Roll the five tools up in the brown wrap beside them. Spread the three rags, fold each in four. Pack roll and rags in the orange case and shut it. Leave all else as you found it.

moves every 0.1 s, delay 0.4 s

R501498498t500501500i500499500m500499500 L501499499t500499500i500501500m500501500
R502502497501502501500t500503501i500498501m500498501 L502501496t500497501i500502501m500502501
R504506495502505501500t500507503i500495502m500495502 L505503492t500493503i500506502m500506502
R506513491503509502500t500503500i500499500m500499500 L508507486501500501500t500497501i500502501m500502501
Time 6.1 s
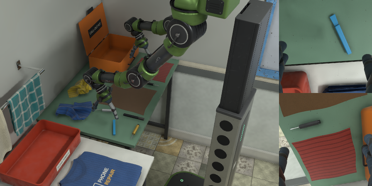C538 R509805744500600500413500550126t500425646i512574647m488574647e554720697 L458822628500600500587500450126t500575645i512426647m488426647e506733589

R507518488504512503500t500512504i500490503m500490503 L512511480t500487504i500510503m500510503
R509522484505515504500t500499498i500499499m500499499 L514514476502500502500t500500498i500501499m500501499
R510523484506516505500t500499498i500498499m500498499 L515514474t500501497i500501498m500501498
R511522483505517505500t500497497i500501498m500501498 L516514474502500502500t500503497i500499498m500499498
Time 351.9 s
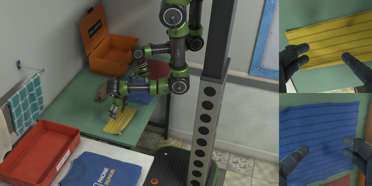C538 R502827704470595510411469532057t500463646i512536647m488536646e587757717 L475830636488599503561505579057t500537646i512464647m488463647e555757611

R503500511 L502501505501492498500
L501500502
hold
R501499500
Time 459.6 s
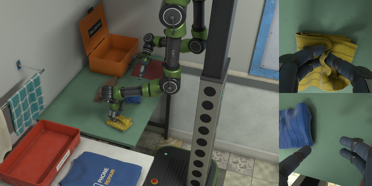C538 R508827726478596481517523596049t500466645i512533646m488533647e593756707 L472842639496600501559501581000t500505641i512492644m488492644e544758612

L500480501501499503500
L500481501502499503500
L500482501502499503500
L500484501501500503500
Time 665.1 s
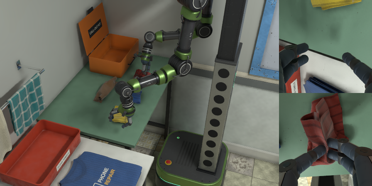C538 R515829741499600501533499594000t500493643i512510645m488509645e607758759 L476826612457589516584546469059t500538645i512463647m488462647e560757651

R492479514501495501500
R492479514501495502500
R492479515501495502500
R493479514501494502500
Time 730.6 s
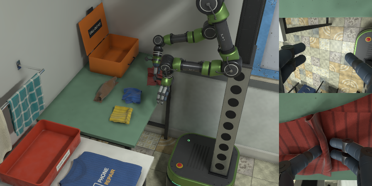C538 R535845755500600502523498597007t500489640i512513643m488513643e617757753 L539819653482590461540543581068t500543646i512458646m488458647e625749638

Rt500494501i500505501m500505501
R501500500
Rt500496501i500504501m500504501
hold
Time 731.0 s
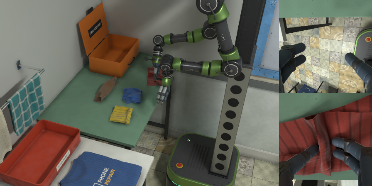C538 R535845755500600502523498597026t500478645i512521646m488521646e617757753 L539819653482590461539543581068t500543646i512458646m488458647e625749638

R501500500
hold
Ri500502500
R501501500
R500502500t500500501i500500499m500500499
R500503501t500505499i500496499m500496499
Rt500513495i500489497m500490497
R501503501500500500500t500520492i500484495m500484495
Rt500519492i500485495m500485495
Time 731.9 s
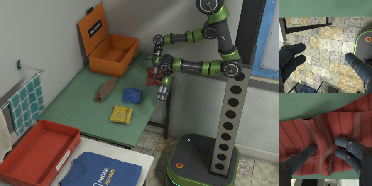C538 R535844755500600502523498597034t500474646i512525647m488524647e617757753 L539819653482590461539543581068t500543646i512458646m488458647e625749638

Rt500510497i500491498m500490498
Rt500500502i500498501m500498501
Ri500500502
Rt500497503i500501502m500501502
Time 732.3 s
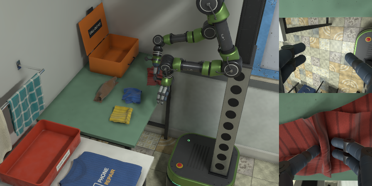C538 R535845755500600501523499597006t500490640i512513643m488513643e617757754 L539819653482590461540543581068t500543646i512458646m488458647e625749638

Rt500503500i500496500m500496500
Rt500505499i500495499m500495499
Rt500511496i500491497m500491497
Ri500491497m500491497
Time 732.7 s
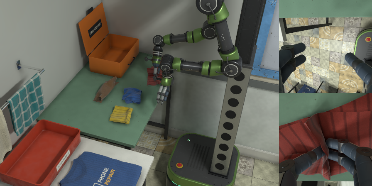C538 R535845755500600501523499597000t500492641i512509644m488509644e617757754 L539819653482590461539543581068t500543646i512458646m488458647e625749638

Rt500511494i500490496m500490496
Rt500512494i500489496m500489496
hold
hold
Ri500489495m500489495
Rt500513493
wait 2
R501497499
R501493499
R501488500
R500484500
R500481500
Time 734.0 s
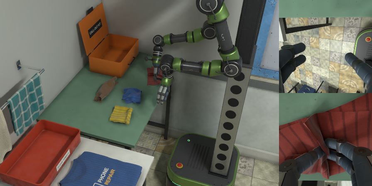C538 R535845756500600501523499597000t500494642i512507644m488506644e617757754 L539819653482590461539543581068t500543646i512458646m488458647e625749638

R500480500
R500481500
R500481500
R500481500
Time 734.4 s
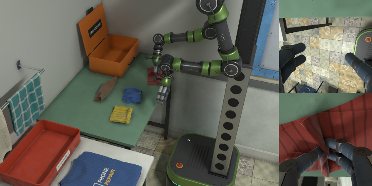C538 R535842755500600501523499597000t500494642i512507644m488506644e618757753 L539819653482590461540543581068t500543646i512458646m488458647e625749638

R499481500
R499481501
R499481501
R499481501500501501500
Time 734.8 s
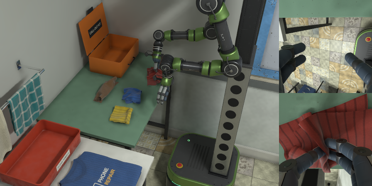C538 R534835755500600501523499597000t500494642i512507644m488506644e620758753 L539819653482590461539543581068t500543646i512458646m488458647e625749638

R499481500
R499481500500501501500
R499481500
R499481501500501501500
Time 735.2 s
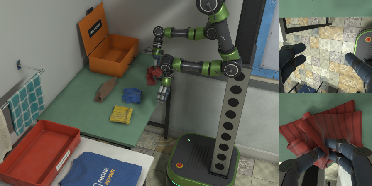C538 R534828756500600501523499597000t500494642i512507644m488506644e621758753 L539819653482590461540543581068t500543646i512458646m488458647e625749638

R498481501
R498481501500501501500
R498481500500501501500
R499481500
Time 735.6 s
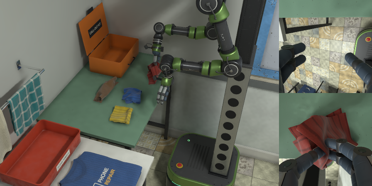C538 R533822756499600501524499597000t500494642i512507644m488506644e622758752 L539819653482590461540543581068t500543646i512458646m488458647e625749638

R499481500500501501500
R499484501
R500488501
R500493500
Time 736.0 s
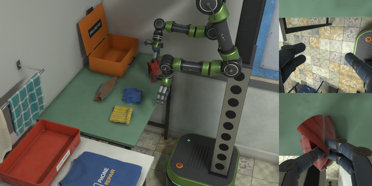C538 R532815756498600501525499597000t500494642i512507644m488506644e622758752 L539819653482590461540543581068t500543646i512458646m488458647e625749638

hold
hold
R501499500
hold
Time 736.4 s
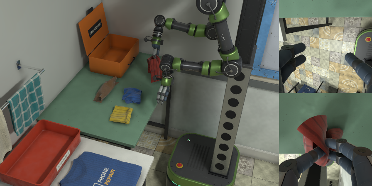C538 R532809757497600501526499597000t500494642i512507644m488506644e622758752 L539819653482590461540543581068t500543646i512458646m488458647e625749638

hold
hold
hold
hold
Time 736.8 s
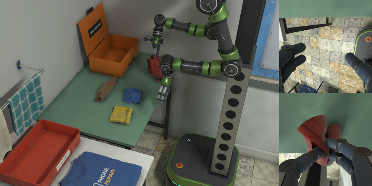C538 R532809756497600501526499597000t500494642i512507644m488506644e622758752 L539819653482590461540543581068t500543646i512458646m488458647e625749638

hold
hold
hold
hold
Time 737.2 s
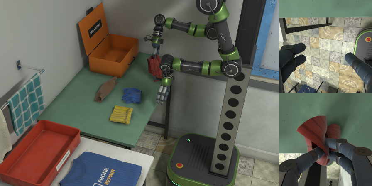C538 R532809757497600501526499597000t500494642i512507644m488506644e622758752 L539819653482590461540543581068t500543646i512458646m488458647e625749638

hold
hold
hold
hold
R503497500
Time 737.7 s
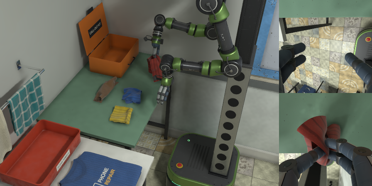C538 R532809757497600501526499597000t500494642i512507644m488506644e622758752 L539819653482590461540543581068t500543646i512458646m488458647e625749638

R505494500500501500500
R508489500
R511486499
R512485499500501500500
R513486498
R514487498500501500500
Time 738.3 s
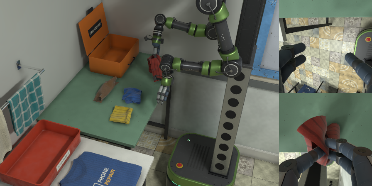C538 R533807757497600501527499596000t500494642i512507644m488506644e623758752 L539819653482590461540543581068t500543646i512458646m488458647e625749638

R516489497
R517491495
R518493494
R518494494
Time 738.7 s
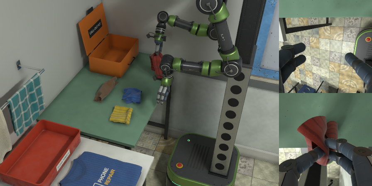C538 R536802756497600501528500596000t500494642i512507644m488506644e626758751 L539819653482590461539543581068t500543646i512458646m488458647e625749638

R518494494
R518495493
R519497493
R519499493
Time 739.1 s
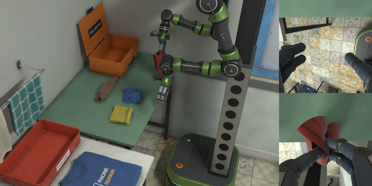C538 R542799754497600501528499596000t500494642i512507644m488506644e631758750 L539819653482590461539543581068t500543646i512458646m488458647e625749638

R519501494
R518503494
R517505494
R515507494
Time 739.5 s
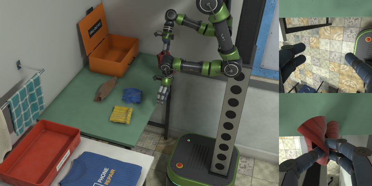C538 R549798752497600502528499596000t500494642i512507644m488506644e637757749 L539819653482590461539543581068t500543646i512458646m488458647e625749638

R513509495
R509512497
R506514499
R501515500
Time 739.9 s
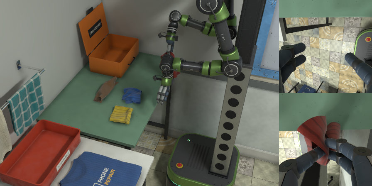C538 R555799750497600502528499596000t500494642i512507644m488506644e644756747 L539819653482590461539543581068t500543646i512458646m488458647e625749638

R497515501
R492514503
R488513504
R486512505
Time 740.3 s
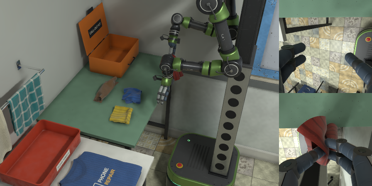C538 R558804749497600501528499596000t500494642i512507644m488506644e648755747 L540819653482590461539543581068t500543646i512458646m488458647e625749638

R486511505
R486511505
R486511505
R486511505
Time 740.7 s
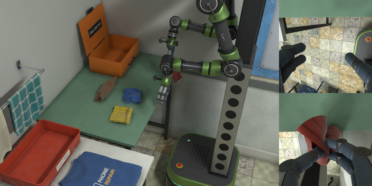C538 R555809750497600501528499596000t500494642i512507644m488506644e646756747 L539819653482590461539543581068t500543646i512458646m488458647e625749638

R485511505
R486511505
R485511505
R486511505
